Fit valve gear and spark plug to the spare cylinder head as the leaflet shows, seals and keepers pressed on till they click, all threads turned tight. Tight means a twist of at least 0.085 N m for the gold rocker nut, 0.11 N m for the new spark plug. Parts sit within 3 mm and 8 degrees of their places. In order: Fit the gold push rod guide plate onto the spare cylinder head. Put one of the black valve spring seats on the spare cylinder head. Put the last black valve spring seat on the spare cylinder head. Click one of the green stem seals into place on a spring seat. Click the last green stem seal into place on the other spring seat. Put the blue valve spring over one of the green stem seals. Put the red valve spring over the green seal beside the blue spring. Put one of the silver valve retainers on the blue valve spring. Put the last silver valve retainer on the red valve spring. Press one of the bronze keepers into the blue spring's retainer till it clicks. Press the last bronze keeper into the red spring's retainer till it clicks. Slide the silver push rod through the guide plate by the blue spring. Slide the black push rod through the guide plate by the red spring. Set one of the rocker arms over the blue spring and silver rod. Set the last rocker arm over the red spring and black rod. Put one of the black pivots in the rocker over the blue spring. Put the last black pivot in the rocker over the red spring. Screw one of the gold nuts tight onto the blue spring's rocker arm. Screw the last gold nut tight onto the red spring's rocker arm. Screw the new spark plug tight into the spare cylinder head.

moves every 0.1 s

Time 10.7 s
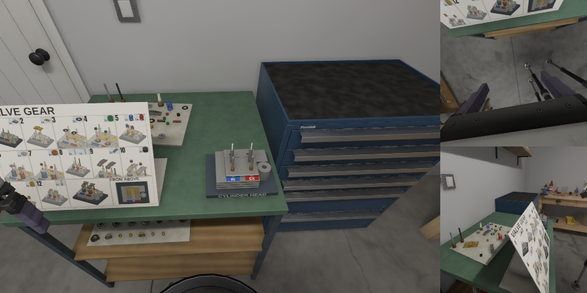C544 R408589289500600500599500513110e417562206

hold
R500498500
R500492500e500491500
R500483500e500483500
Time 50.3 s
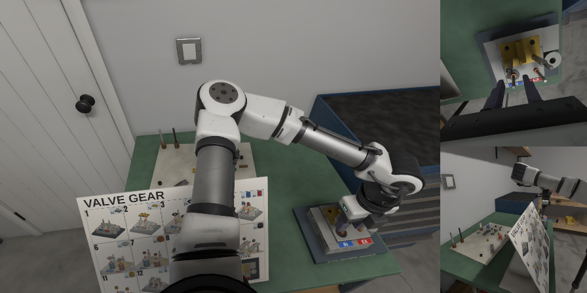C544 R583636314500600501599499514038e498557336

R489452508500498500500e482477493
R478467517500496501500e472484494
R467491527500493501500e463494495
R460508533499491500500e456503495
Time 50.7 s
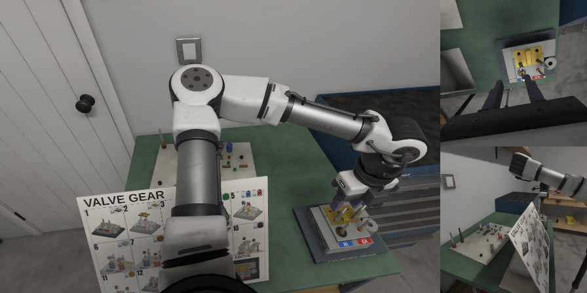C544 R574622321500600501598500520044e486550334

R457514535499491500500
R457515535500491500500
R457514535500491500500
R457514535500491500500e463505488
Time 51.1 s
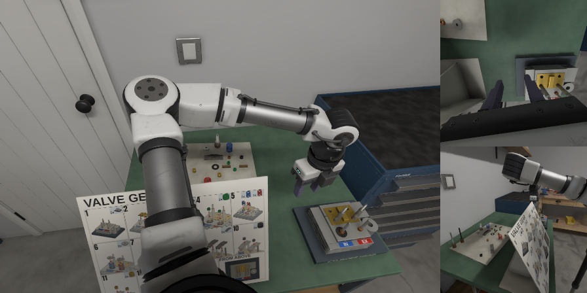C544 R555628336500600500594499533044e467554330

R457514535500491501500
R457514534500491501500
R458514534500491500500
R457514535500491500500e475508488
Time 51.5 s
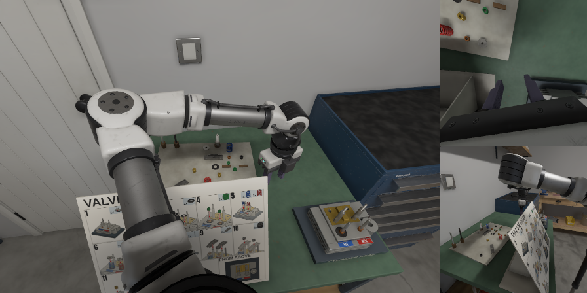C544 R537634351500600500589500546044e453558325

R457514535500491500500e478506488
R457514534501491500500
R457513534501491501500
R457514534500491501500
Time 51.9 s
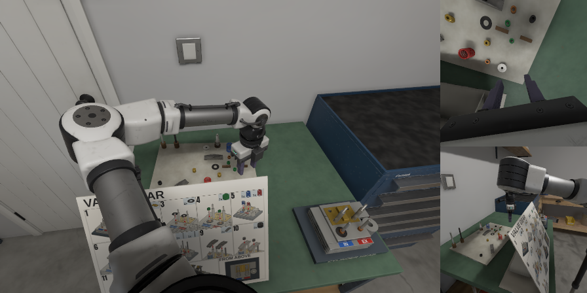C544 R519640366500600500582500557044e444561320

R458514534500491500500e489510494
R459513534500491500500e491509495
R460512532500492500500e494509497
R467511526501493500500
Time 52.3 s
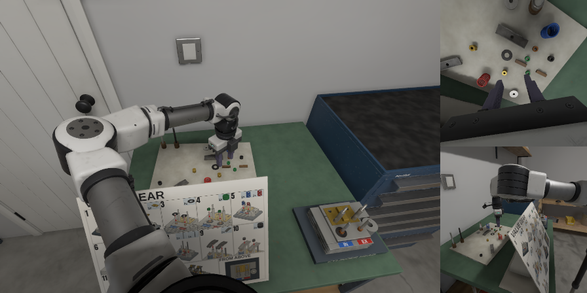C544 R501646381500600499574500568044e440566318

R478508518501495500500
R488504510
R494501505500499501500
R498500503
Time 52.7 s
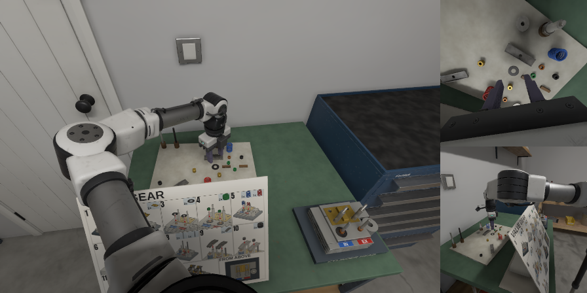C544 R494648386500600500570500571044e439569318

R500500501
hold
R500500500
hold
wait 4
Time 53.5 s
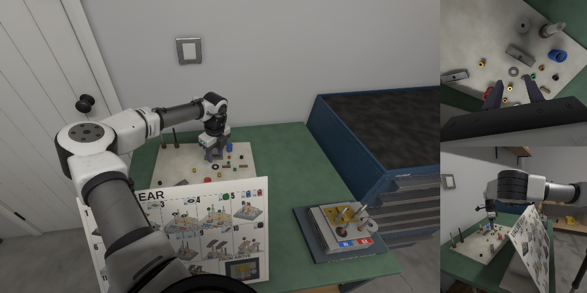C544 R494648386500600500570500571044e439569318

hold
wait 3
R500508500500500500497
R500516500
R500524500
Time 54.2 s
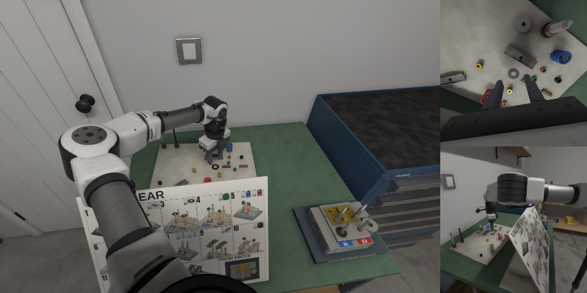C544 R494653387500600500570500571044e439571319

R500528499e502513503
R500525499500500500497e502509502
R500518500
R500509500
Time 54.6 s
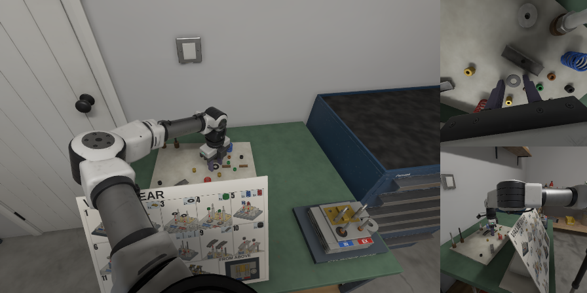C544 R494662386500600500570500571038e440575320

hold
R500502500500500500497
hold
R500502500500500500497
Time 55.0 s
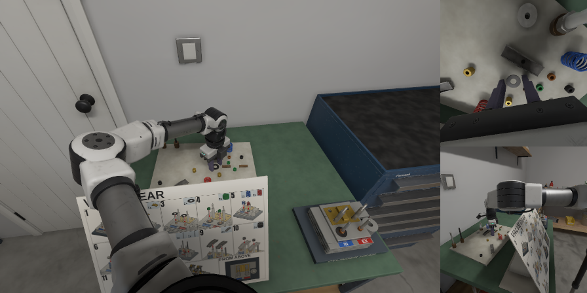C544 R494662386500600500570500571035e440576320

hold
R500502500500500500497
hold
R500502500500500500497
hold
R500502500500500500497
R500502500500500500497
R500502500500500500497
hold
R500502500500500500497
R500500500
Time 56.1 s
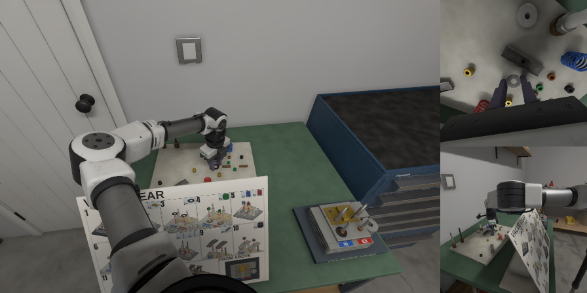C544 R494662386500600500570500571029e440576320

R500493500
R500482500
R500468500500500500497
R503459498e498476496
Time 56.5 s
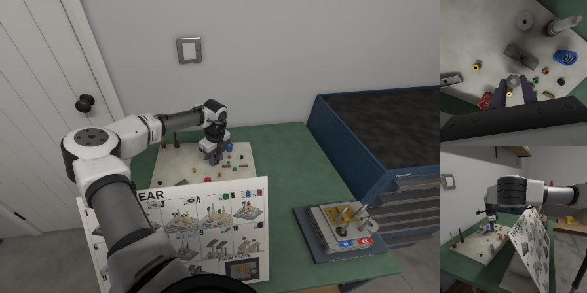C544 R494652386500600500570500571029e439572319

R516462490500503500500
R529470480500505500500
R538480474500507500500
R541486472500508500500e510487505
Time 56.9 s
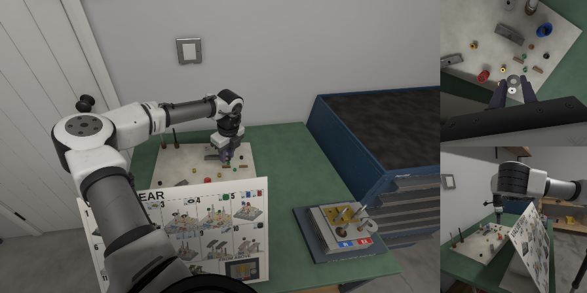C544 R507641377500600500576500565029e440564318

R543488472500508500500e513488507
R543488471499507500500e516490509
R543488471499507500500e517492510
R543488471500508500500e518492510
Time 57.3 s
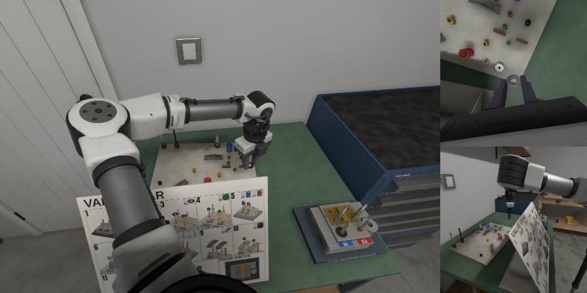C544 R525636365500600500583500556029e447559322

R542489471500508500500e521493511
R543488471500508499500e523493511
R543488471499508499500e526494512
R542488471499508500500e528494512
